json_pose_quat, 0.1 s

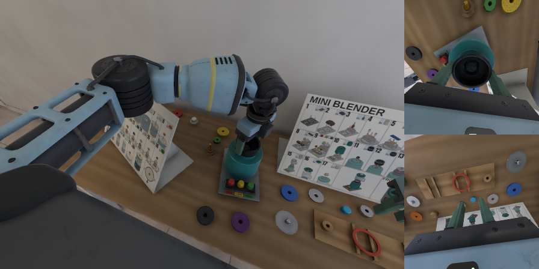R 462 -341 155, 0 1 -100, -2 100 1, 33. L 551 11 147, 0 1 -100, 87 -49 0, 78. Base. Head 22 48. Camera 192 30 555, 62 25 -74, 37 -93 0
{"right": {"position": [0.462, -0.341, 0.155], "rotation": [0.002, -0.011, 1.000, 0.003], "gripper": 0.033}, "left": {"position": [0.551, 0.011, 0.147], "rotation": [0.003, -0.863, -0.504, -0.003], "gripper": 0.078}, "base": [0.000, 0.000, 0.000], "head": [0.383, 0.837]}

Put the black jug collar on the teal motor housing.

{"left": {"position": [0.550, 0.012, 0.145], "rotation": [0.003, -0.864, -0.504, -0.003], "gripper": 0.089}}
